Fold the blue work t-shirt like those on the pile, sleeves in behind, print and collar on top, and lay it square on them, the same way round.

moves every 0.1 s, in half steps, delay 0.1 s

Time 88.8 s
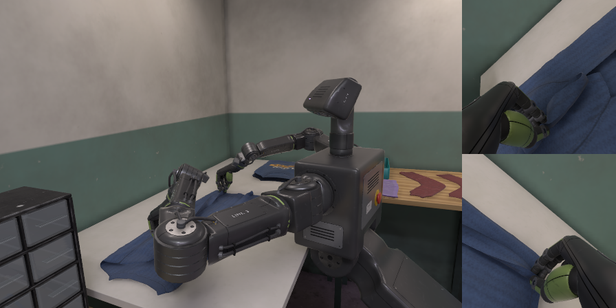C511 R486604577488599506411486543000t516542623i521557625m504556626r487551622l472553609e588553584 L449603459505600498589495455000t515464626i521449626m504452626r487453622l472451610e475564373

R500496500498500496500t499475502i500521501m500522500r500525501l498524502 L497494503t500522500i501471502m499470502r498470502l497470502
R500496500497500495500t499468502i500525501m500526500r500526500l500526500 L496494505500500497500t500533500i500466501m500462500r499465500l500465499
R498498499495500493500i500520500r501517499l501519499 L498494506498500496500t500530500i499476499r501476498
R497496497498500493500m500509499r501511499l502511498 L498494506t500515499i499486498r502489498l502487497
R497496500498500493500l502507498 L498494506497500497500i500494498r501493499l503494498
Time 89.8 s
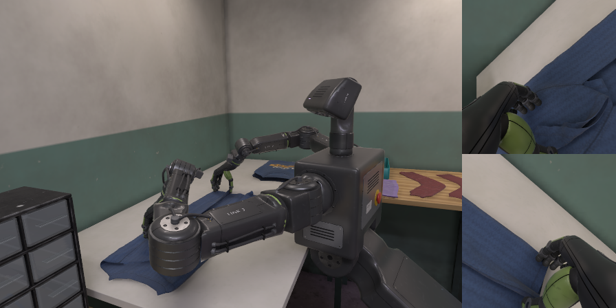C511 R485604577501600499410501543060t515509624i521584625m504584625r488584622l473587609e582551582 L447601461510599495588488455070t515496625i521411626m504411626r487411622l473410609e471563378

R498498499495500491500 L500498510
R497496500496500492500 L498498512500500497500
R497496500496500492500 L498498512
R500498500496500492500 L500498510497500497500
R498498499497500495500 L500498510
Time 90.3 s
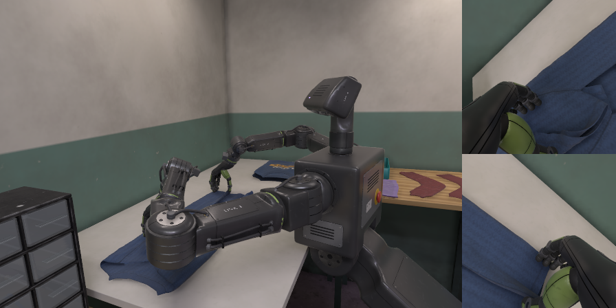C511 R484604576510599495411511543060t515509624i521584625m504584625r488584622l473587609e577550580 L446601465514599493588485455070t515496625i521411626m504411626r487411622l473409609e469563382

R500498500497500495500 L500498510498500499500
R500498500497500495500 L501498508500500497500
R500498500498500496500 L502496507
R500498500500500497500 L502496504
hold
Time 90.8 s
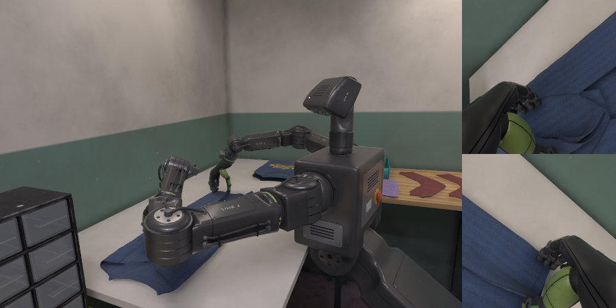C511 R484604576515599492411517543060t515509624i521584625m504584625r488584622l473587609e575550579 L445601467516598492588482455070t515496625i521411626m504411626r487411622l473409609e468563385

hold
hold
R508498496 L510500498e500510500
R512498494 L516502493498498499500
R516496493 L520500491
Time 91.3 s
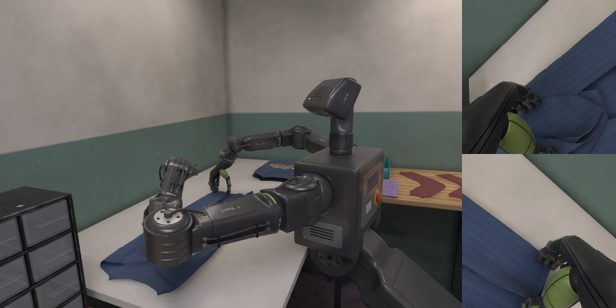C511 R485604576515599492411517543060t515509624i521584625m504584625r488584622l473587609e575550579 L447602466516598492588482456070t515496625i521411626m504411626r487411622l473409609e468564384

R518494491 L520496491498500499500
R520500491 L524500489498500496500
R523500490 L527500489498500496500
R524498489 L530498486498500496500
R527498489 L533498485497500495500
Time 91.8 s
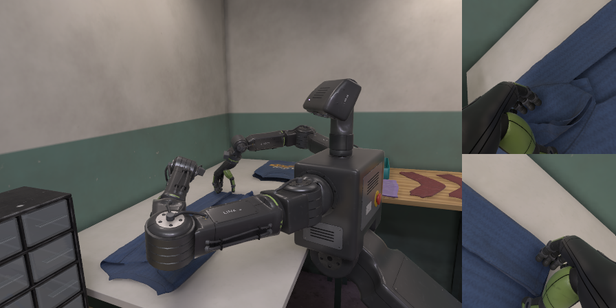C511 R490604573515599493411517543060t515509624i521584625m504584625r488584622l473587609e580550581 L453602463519598490587479456070t515496625i521411626m504411626r487411622l473409609e469564382

R529498487 L533498485497500495500
R529498487 L533498485497500495500
R530498488 L533498485497500495500
R529498487 L531496487498500496500
R529498487 L529488487
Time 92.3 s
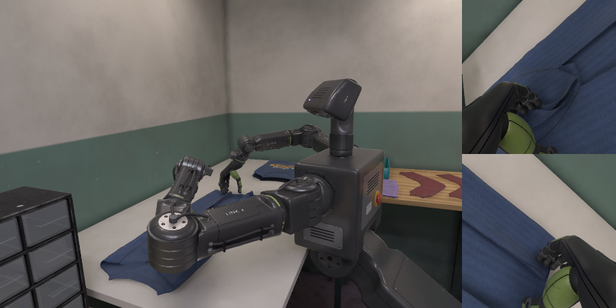C511 R497604570515599493411517543060t515509624i521584625m504584625r488584622l473587609e585549582 L461602459523597488586474457070t515496625i521411626m504411626r487411622l473409609e470564380

R526496487 L524478489502500501500
R524492489 L520468491
R522486489502500501500 L516458493502500504500
R520476491502502504500 L508456496504500508500
R516466493502500504500 L504458498504500508500
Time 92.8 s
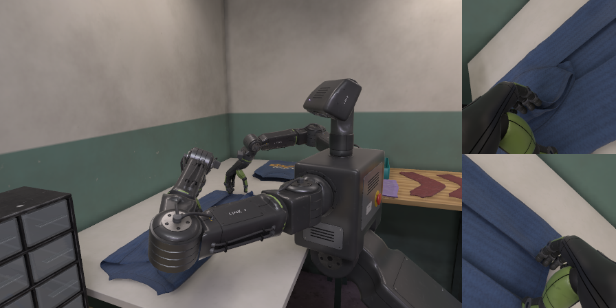C511 R503601567514599494411515544060t515509624i521584625m504584625r488584622l473587609e591548584 L466594457520597490587478456070t515496625i521411626m504411626r487411622l473409609e472562377

R511464496502500504500 L503460500504500508500
R505468497503500505500 L503460500504500508500
R503470500502500507500 L502462501504500508500
R503470500502500507500 L502462501505500509500
R502470501502500507500 L502462501505500509500
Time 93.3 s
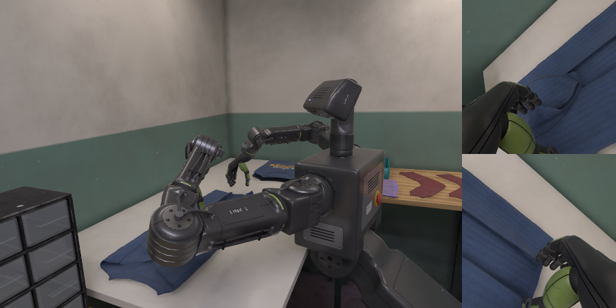C511 R504594566509599496411510544060t515509624i521584625m504584625r488584622l473587609e594546584 L466585457513599493588485456070t515496625i521411626m504411626r487411622l473409609e471560378

R502470501503500505500 L500464500504500508500
R499472502503500505500e505484497 L497464500502500507500e499484504
R499474502503500505500 L497466503502500507500
R499474502502500504500 L497468503504500508500
R500474503502500504500 L497470503503500505500
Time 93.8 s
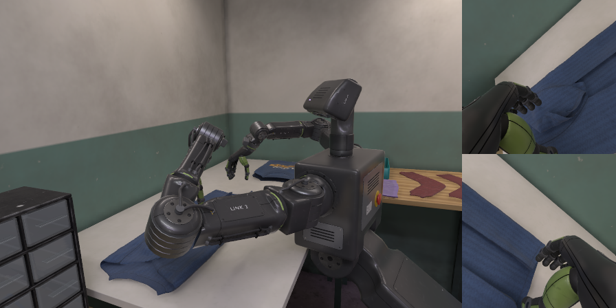C511 R504586566504600499410504544060t515509624i521584625m504584625r488584622l473587609e596542583 L465575457505600497589494455070t515496625i521411626m504411626r487411622l473409609e471556379

R497476503502500504500 L496470502503500505500
R497478503502500504500 L496472502503500505500
R497480503502500504500 L497476503503500505500
R497484503 L497480503502500504500
R499490502500500503500 L497488503
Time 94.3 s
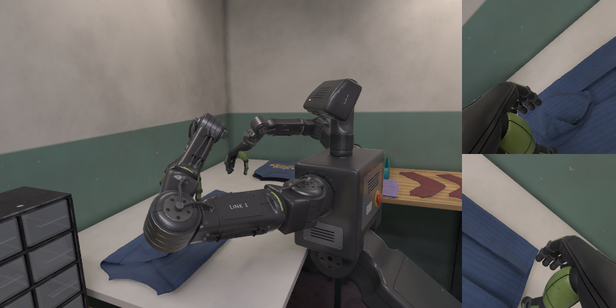C511 R503580567500600500410500544060t515509624i521584625m504584625r488584622l473587609e597541583 L463568458501600500589499455070t515496625i521411626m504411626r487411622l473409609e470554381

hold
L503498500
hold
hold
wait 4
B500499503
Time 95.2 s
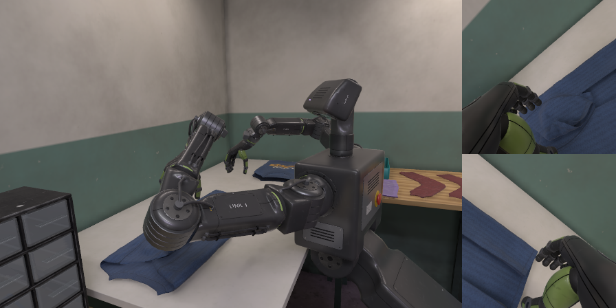C511 R502580567499600500410499544060t515509624i521584625m504584625r488584622l473587609e597541583 L463568458500600500589500455070t515496625i521411626m504411626r487411622l473409609e470554381

B499495514
B499490528
B498485543
B498481554
B498478563
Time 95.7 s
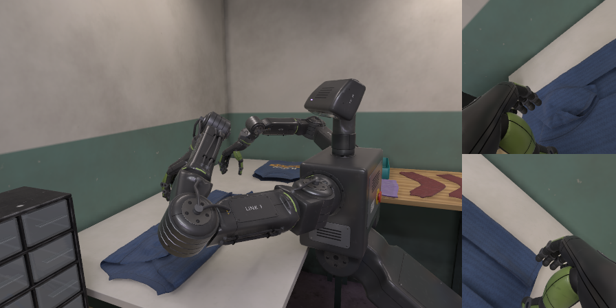C511 R494580562499600500406499533060t515509624i521584625m504584625r488584622l473587609e586541588 L468568449500600500594500466070t515496625i521411626m504411626r487411622l473409609e484554373

R503498500 B498476570
L500498500 B498475573
B498475573
B498477569
B498479562
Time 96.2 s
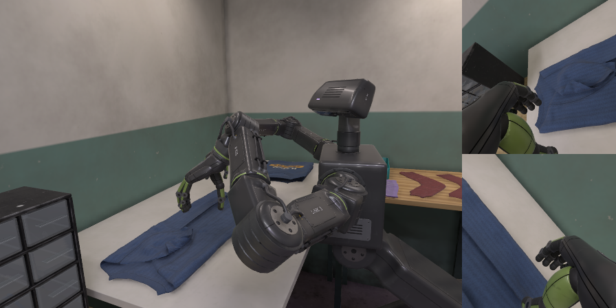C511 R478580545499600500400499507060t515509624i521584625m504584625r488584622l473587609e559541595 L483568430500600500600500493070t515496625i521411626m504411626r487411622l473409609e519554361

B499482553
B499486541
B499491527
B499496512
hold
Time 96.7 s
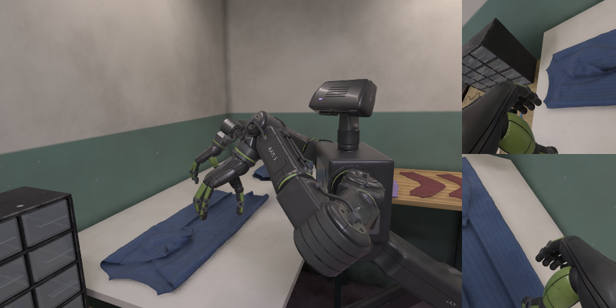C511 R471580536500600500400500493060t515509624i521584625m504584625r488584622l473587609e546541596 L492568422500600500600500506070t515496625i521411626m504411626r487411622l473409609e536554358

hold
hold
hold
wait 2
R503500500498500499500
R507502498494502498500
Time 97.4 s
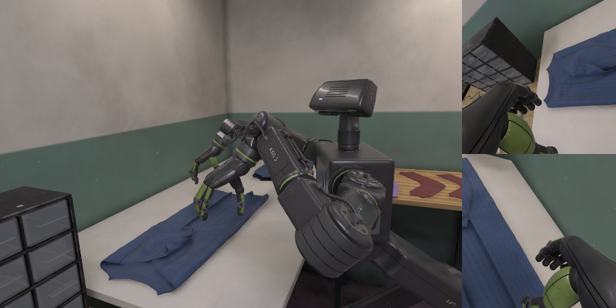C511 R472580536500600500400500493060t515509624i521584625m504584625r488584622l473587609e546541596 L492568422500600500600500506070t515496625i521411626m504411626r487411622l473409609e536554358

R509506495489502494500
R513510493486502491500
R516512493480504489500e509504508
R520514491476506485500e512504510
R523512488471508485500e513512513
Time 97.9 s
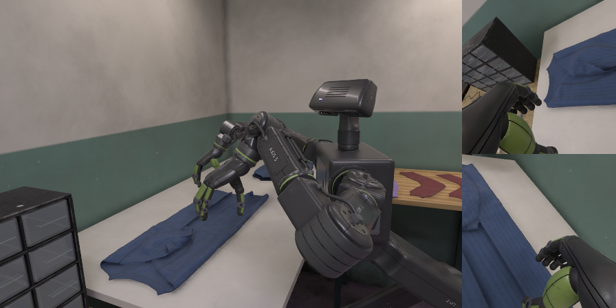C511 R475583533507599486400506496060t515509624i521584625m504584625r488584622l473587609e547543598 L492568422500600500600500506070t515496625i521411626m504411626r487411622l473409609e536554358

R527514483467510481500e514514514
R528510481462514480500e516516515
R528506481458516476500e519514515
R529502480455518473500e522516518
R526496480450520472500e523522519
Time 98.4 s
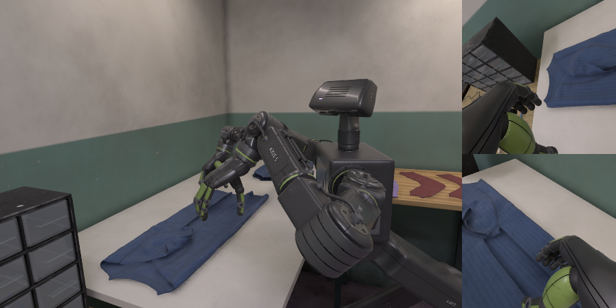C511 R482586527522585452403526502060t515509624i521584625m504584625r488584622l473587609e551546602 L492568422500600500600500506070t515496625i521411626m504411626r487411622l473409609e536554358

R524488480446524469500e528520520
R520482485442528466500e530520520
R513474493441530465500e530524520
R506468499438534462500e533524519
R497462507435538460500e535522518
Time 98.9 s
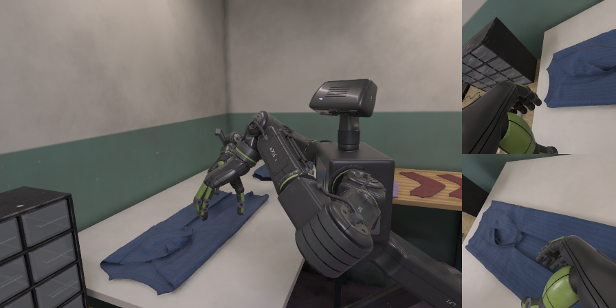C511 R487580521524540412417555503060t515509624i521584625m504584625r488584622l473587609e559552607 L492567422500600500600500506070t515496625i521411626m504411626r487411622l473409609e536554358

R488458518433542459500e537522517
R475454531430546456500e540520517
R462452544427548454500e537518515
R449450557425552452500e528518510
R433450570424556451500e522512508
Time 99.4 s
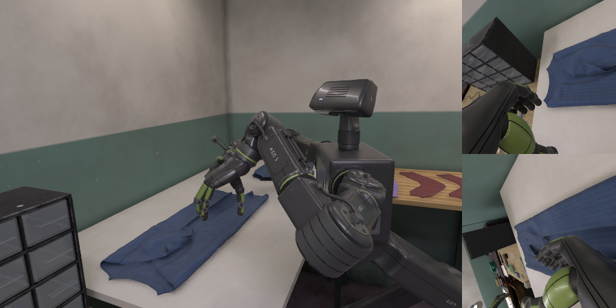C511 R479565529486473405444582486060t515509624i521584625m504584625r488584622l473587609e568557611 L492568422500600500600500506070t515496625i521411626m504411626r487411622l473409609e536554358

R420454579421560451500e510504503
R409458583419564450500e494494498
R407466579421564449500
R411474569424560451500
R421480557428558455500
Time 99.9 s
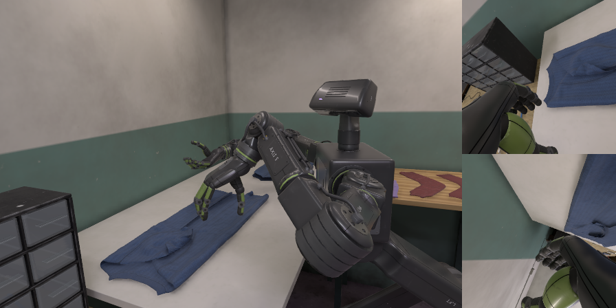C511 R451552554420446475466576445060t515509624i521584625m504584625r488584622l473587609e567556610 L492568422500600500600500506070t515496625i521411626m504411626r487411622l473409609e536554358

R435488542433554459500
R449496531436552458500
R464506525439552458500
R481518520442554458500
R496530520444554457500
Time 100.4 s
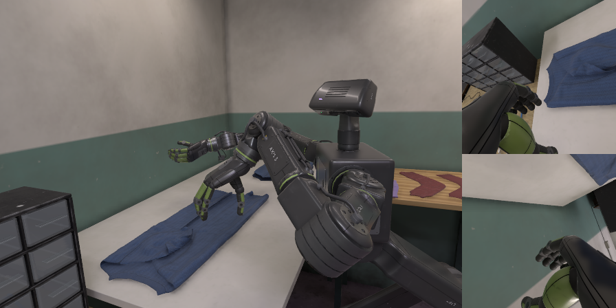C511 R438555566410487542458551425060t515509624i521584625m504584625r488584622l473587609e554549604 L492568422500600500600500506070t515496625i521411626m504411626r487411622l473409609e536554358

R514542521445554453500
R533556526446554449500
R547564528450548447500
R554564528455538448500
R558562527458530450500e499518504
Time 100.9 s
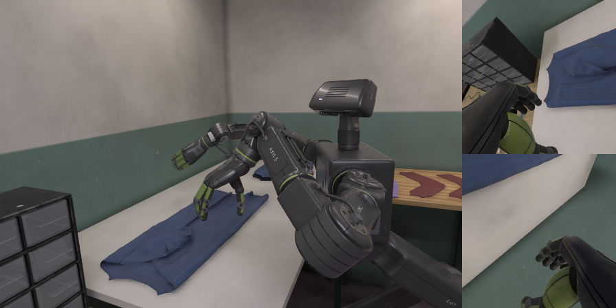C511 R446571573441545567445538426060t515509624i521584625m504584625r488584622l473587609e548546600 L492568422500600500600500506070t515496625i521411626m504411626r487411622l473409609e536554358

R559558525460522454500e508524512
R558550521459516459500
R557540518459512464500
R553532514461508469500
R550524512463504473500
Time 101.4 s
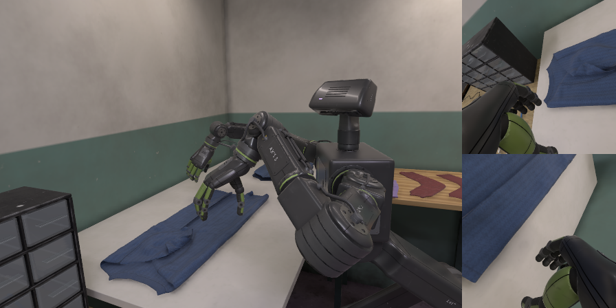C511 R462587578477584549446531422060t515509624i521584625m504584625r488584622l473587609e551550603 L492568422500600500600500506070t515496625i521411626m504411626r487411622l473409609e536554358

R544516510464502478500
R539510506465502482500
R535504505469502485500
R532500505472502487500
R526498506475500490500
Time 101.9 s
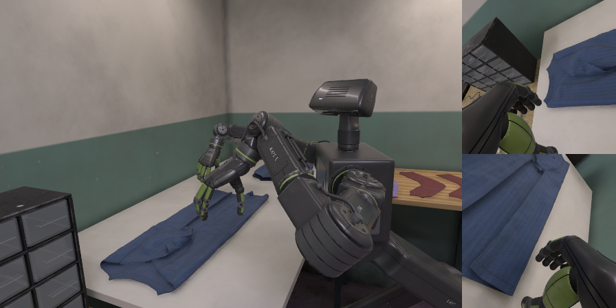C511 R474591579495598517449512415060t515509624i521584625m504584625r488584622l473587609e558556607 L492568422500600500600500506070t515496625i521411626m504411626r487411622l473409609e536554358

R523494503479500494500
R519494502483500496500
R514494501485500496500
R510494503490500497500
R506496502494500498500
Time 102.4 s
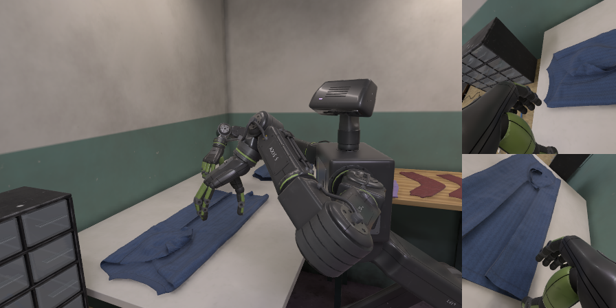C511 R479590580499600501450501414060t515509624i521584625m504584625r488584622l473587609e560558608 L492568422500600500600500506070t515496625i521411626m504411626r487411622l473409609e536554358

hold
hold
R501498498500500500500
hold
L493500505500502500500
L483504515500504497500
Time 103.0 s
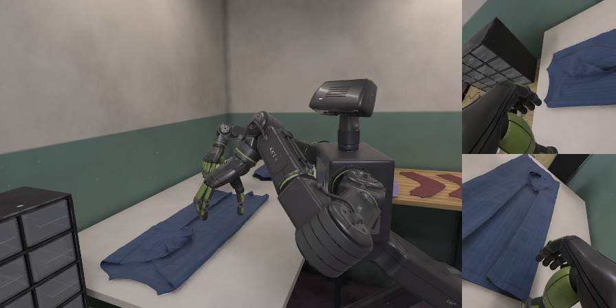C511 R479590580500600500450500414060t515509624i521584625m504584625r488584622l473587609e561558608 L492568422500600500600500506070t515496625i521411626m504411626r487411622l473409609e536554358

L471508523500506497500
L463510529500508497500
L461514533500510497500
L457516534500512497500
L454520537501512496500
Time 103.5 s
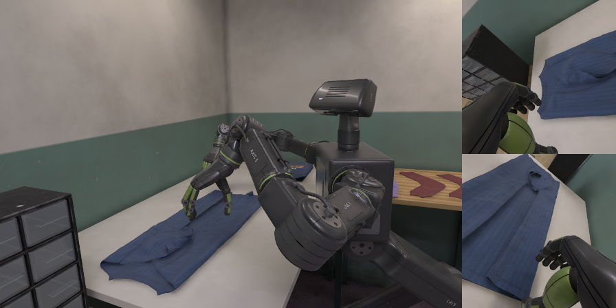C511 R479590580500600500450500414060t515509624i521584625m504584625r488584622l473587609e561558608 L482571429503600499600497498070t515496625i521411626m504411626r487411622l473409609e529554363

L452522541499512494500
L449526544498514496500
L448528545500514497500
L451532545501514496500
L451532545499514494500
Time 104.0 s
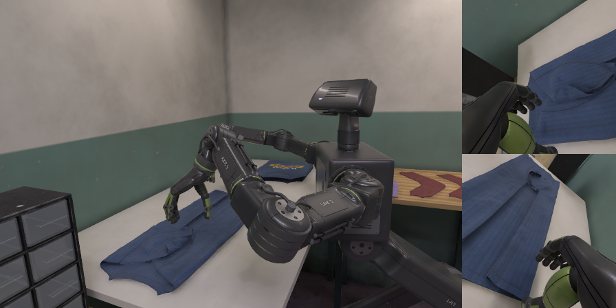C511 R479590580500600500450500414060t515509624i521584625m504584625r488584622l473587609e561558608 L468578441509600498599491486070t515496625i521411626m504411626r487411622l473409609e518557373

L449534544499514494500e466504542
L452534543501514496500
L455534543501514496500
L455534543498514496500
L455536543497514495500
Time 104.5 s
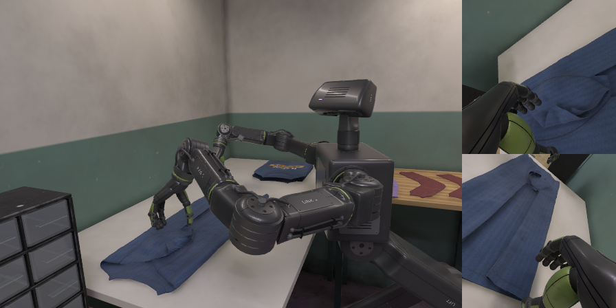C511 R479590580500600500450500414060t515509624i521584625m504584625r488584622l473587609e561558608 L454589454515599495595485471070t515496625i521411626m504411626r487411622l473409609e507560387

L456536542499514494500
L466536532499512494500
L479536519498510496500
L494534508500508497500
L507534498
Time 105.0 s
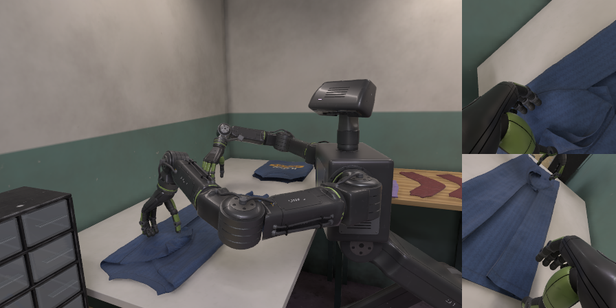C511 R479590580500600500450500414060t515509624i521584625m504584625r488584622l473587609e561558608 L446598462519598492590479462070t515496625i521411626m504411626r487411622l473409609e502563396

L518524491
L523512488
L524500486
L525498485
L525498485
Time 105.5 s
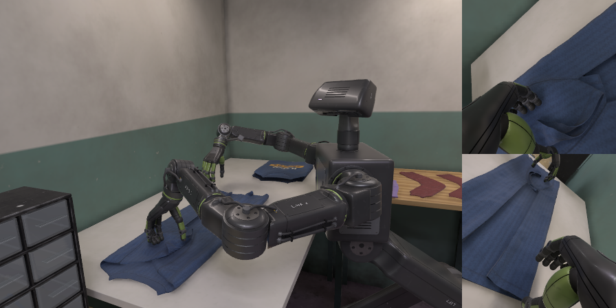C511 R479590580500600500450500414060t515509624i521584625m504584625r488584622l473587609e561558608 L451603460519598492590479461070t515496625i521411626m504411626r487411622l473409609e504566392

L527498486
L527498486
L525498485
L525498485e512492479
Re500504500 L525498485e512494482
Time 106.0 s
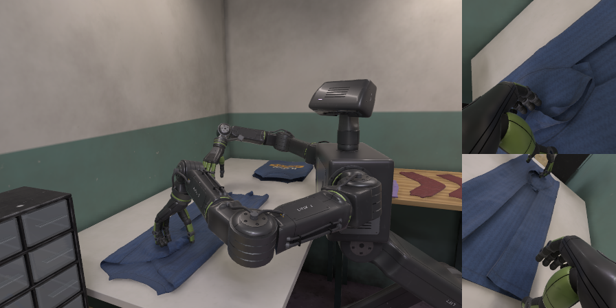C511 R479590580500600500450500414060t515509624i521584625m504584625r488584622l473587609e561559608 L458603456519598492590479461070t515496625i521411626m504411626r487411622l473409609e508566385

L525498485
L526500487
L527502486
L525498485
L525498485
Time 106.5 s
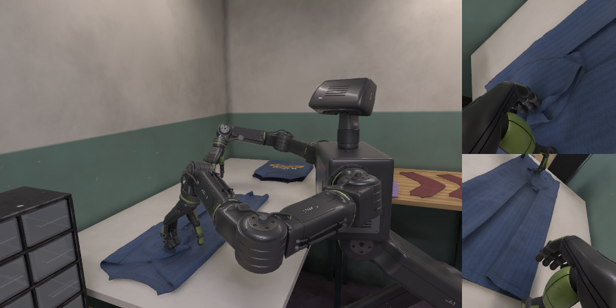C511 R479590580500600500450500414060t515509624i521584625m504584625r488584622l473587609e561559608 L464603452519598492590479462070t515496625i521411626m504411626r487411622l473409609e511567381

L524498486
L524498486
L527498486
L527498486
L527498486
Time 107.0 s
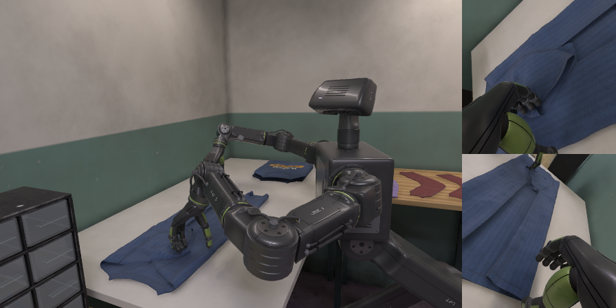C511 R479590580500600500450500414060t515509624i521584625m504584625r488584622l473587609e561559608 L471603449519598492590479462070t515496625i521411626m504411626r487411622l473409609e515567376

L524500486
L524500486
L525498485
L527498486
L527498486
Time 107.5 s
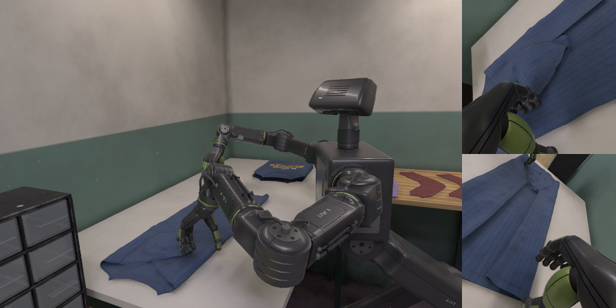C511 R479590580500600500450500414060t515509624i521584625m504584625r488584622l473587609e560559608 L478603445519598492590479462070t515496625i521411626m504411626r487411622l473409609e520567370

L524498486
L523494488
L522488492
L521478496
L520466501
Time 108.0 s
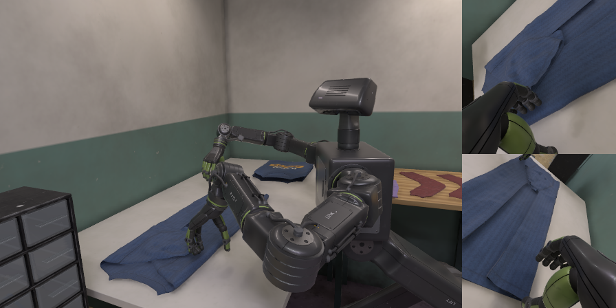C511 R479590580500600500450500414060t515509624i521584625m504584625r488584622l473587609e560559608 L483602442519598492590479462070t515496625i521411626m504411626r487411622l473409609e523567367

L519458505
R503498500e500502500 L521454512e490474510
Re503492500 L519456515
L516462515
L512474510
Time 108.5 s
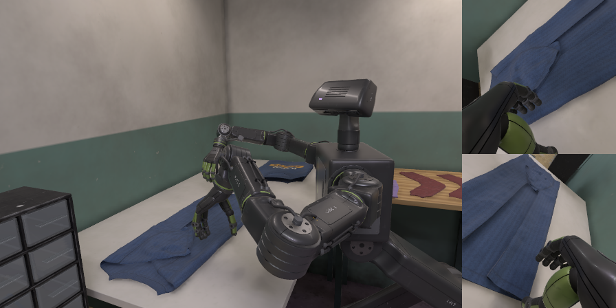C511 R479591580500600500450500414060t515509624i521584625m504584625r488584622l473587609e561558608 L488591445519598492590479461070t515496625i521411626m504411626r487411622l473409609e521562369

hold
L503496500
L501498498
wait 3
L503500497
hold
L501498498
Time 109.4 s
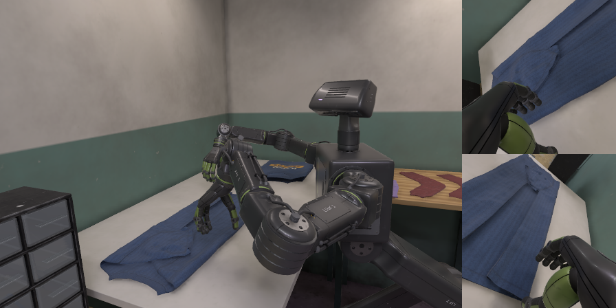C511 R479590580500600500450500414060t515509624i521584625m504584625r488584622l473587609e561558608 L489589446519598492590479461070t515496625i521411626m504411626r487411622l473409609e520561370

hold
L501498498
Rt500506500i500495500m500495500r500495500l500494500 L503498500t500495500i500505500m500506500r501506500l500506501
L507496511502506501500t500489500i500511500m500512500r501512500l500513501
R501498498t500506500i500495500m500495500r500495500l500495500 L512494523502512501500t500489500i500511500m500512500r500512500
R501500498t500504500i500495500m500495500r500495500l500496500 L514492530503514503500t500491500i500505500m500506500r500505500l500503500
R501502498t500501500i500499500m500500501 L515492535502516504500t500497500i500504500m500504500r500503500l500501500
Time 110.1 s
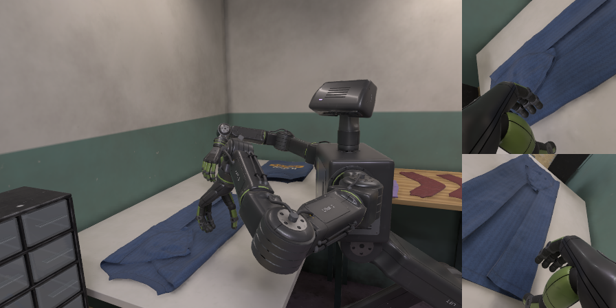C511 R479590580500600500450500414049t516515624i521579626m504579625r488579622l473581609e561558608 L490588449518598492588480456049t515486625i521422626m504422626r488422622l473422610e518560372

Rt500506499i500496499m500499500 L515492538502518504500t500497500
R503500500t500502500i500498500 L518492541505520504500t500499499m500502499
R503500500t500508499i500495499m500496499 L522492543505522504500t500492499i500505499m500503499e484490520
R503500497500498500500t500502500i500499500m500499500 L522494546505522504500t500499500i500501500m500499500e481492523
R501502498t499498500i500501500m500499500 L521494550505524504500i500499500m500499500
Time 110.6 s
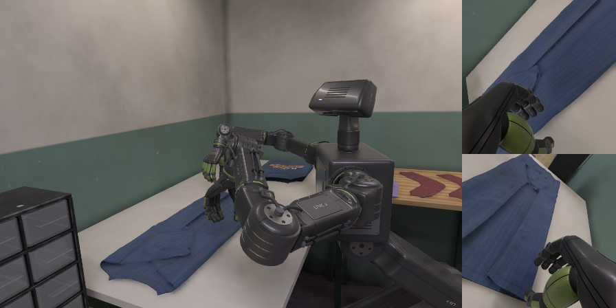C511 R479591580500600500450500414040t516520624i521574625m504577625r488576622l473578609e561558609 L494587459514599492580484442040t515481624i521425625m504426625r488424622l473422610e514559377

R501502498 L521494553505524504500
R501502498 L523494557506526505500
L525494559506526505500
R501502498 L526496560506528505500
R501502498 L526496560505528504500
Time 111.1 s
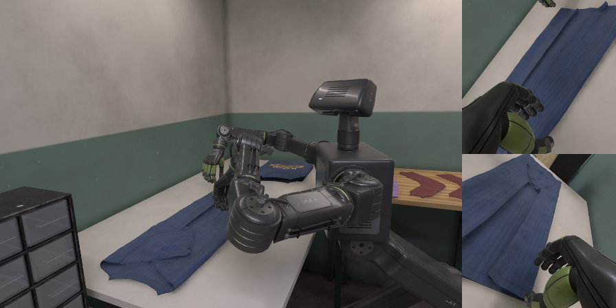C511 R479592580500600500450500413042t515519624i521575625m504576625r488576622l473578609e561558608 L500586475508599494565490424041t515481624i521425625m504425625r488424622l473422610e507559387

R503502497 L526498563506530505500
R503502497500498500500 L527498565506530505500
R501502498 L528498567506530505500
R501502498 L528498567506530505500
R503502497 L530498568506530502500
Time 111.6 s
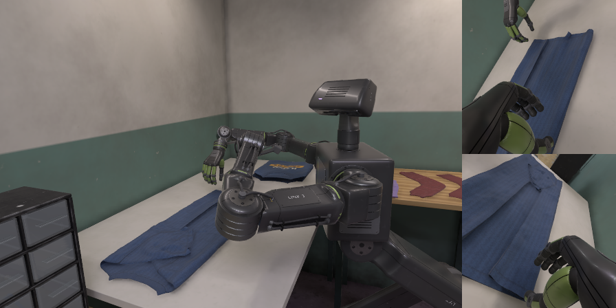C511 R479594580500600500451500413042t515518624i521575625m504576625r488576622l473578609e561559609 L507585495501600497539497408041t515481624i521424625m504425625r488424622l473422610e499561404

R503502497 L529500570504530501500e485498563
R501502498 L527502568503530503500
R501500498 L527504568502530501500
R500500497 L527506568502528501500
R501502496500498500500 L525510567500528500500
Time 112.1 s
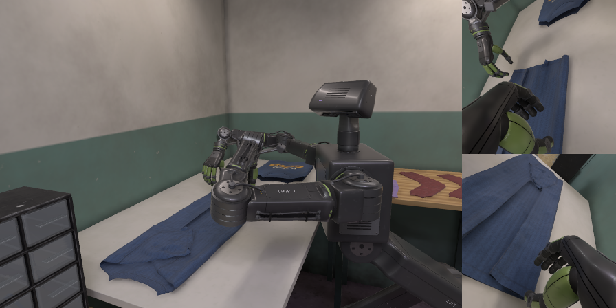C511 R479595580500600500451500413042t515518624i521575625m504576625r488576622l473578609e561560609 L514586514500600499511499401041t515481624i521424625m504425625r488424622l473422610e496561423

R503502497 L525512567500528500500
R501502498 L525514564503528500500
L525514561502526501500
R503500497 L523516560500524500500
R503500497 L523516557500524500500e511502560
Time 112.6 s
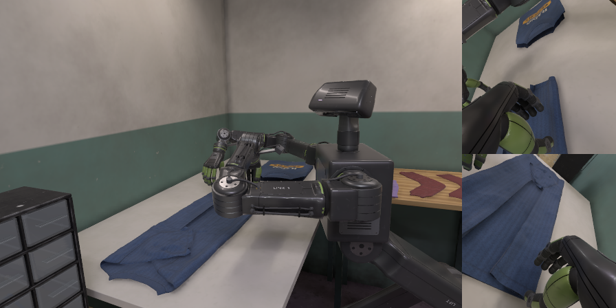C511 R479596580500600500452500412042t515518624i521575625m504576625r488576622l473578609e561560609 L521590532500600499485499401041t515481624i521424625m504425625r488424622l473422610e498564441

R501502498e502498501 L523516555502522501500e512484551
Re500502500 L520514552502520501500e514474550
R501502498500498500500 L518516548500520500500e515478545
R501500498 L518514545501518498500e516484544
L516512541503516500500e518484545
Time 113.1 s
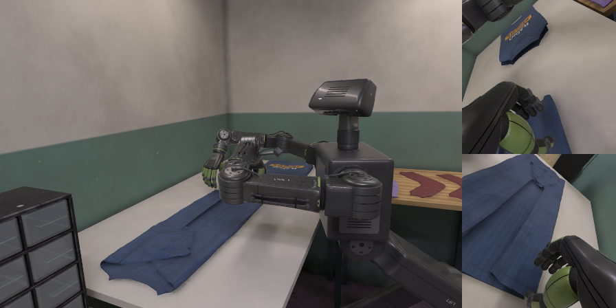C511 R479597580501600500452500412042t515518624i521575625m504576625r488576622l473578609e561560609 L525595546500600499467499405041t515481624i521424625m504425625r488424622l473422610e500560452

R501500496 L515512535502516501500e517486537
L513508531500514500500e518484538
L509504518
hold
L501498498502500501500
